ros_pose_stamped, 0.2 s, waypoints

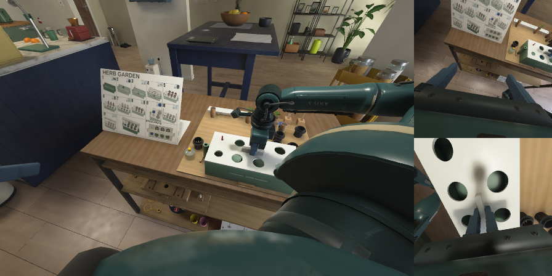R 308 -400 113, 0 0 -100, 63 -78 0, 12. L 429 149 319, 50 -51 -70, -71 -71 1, 110. Base. Head -35 44. Camera 97 -48 532, 59 -42 -69, -58 -82 0
right_pose: {position: {x: 0.3085, y: -0.4003, z: 0.1133}, orientation: {x: -0.942, y: -0.335, z: 0.001, w: 0.001}}
right_gripper: {position: 0.0120}
left_pose: {position: {x: 0.4288, y: 0.1489, z: 0.3191}, orientation: {x: 0.853, y: -0.352, z: 0.354, w: 0.151}}
left_gripper: {position: 0.1100}
base: {forward: 0.0000, left: 0.0000, turn_left: 0.000}
head: {pan: -0.613, tilt: 0.760}

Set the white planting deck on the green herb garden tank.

right_pose: {position: {x: 0.3085, y: -0.4002, z: 0.1129}, orientation: {x: -0.943, y: -0.333, z: 0.002, w: -0.002}}
right_gripper: {position: 0.0217}
left_pose: {position: {x: 0.4288, y: 0.1488, z: 0.3188}, orientation: {x: 0.857, y: -0.350, z: 0.349, w: 0.147}}
base: {forward: 0.0000, left: 0.0001, turn_left: 0.000}
